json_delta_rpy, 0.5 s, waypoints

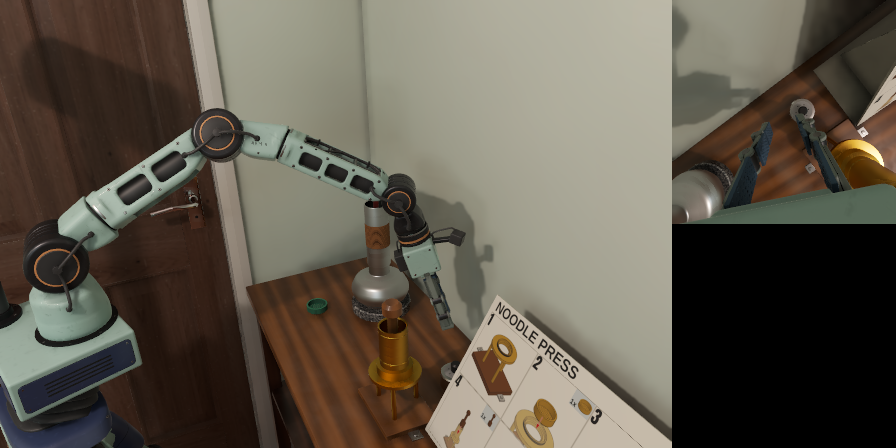R 638 -373 152, 21 -20 -96, -66 -75 1, 44. Camera -172 -1095 876, 55 72 -43, 77 -63 -8

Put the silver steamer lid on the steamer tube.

{"arm": {"position": {"x": -13.6, "y": -47.5, "z": -57.0}, "rotation": {"roll": 0.3, "pitch": 0.5, "yaw": -5.0}}}
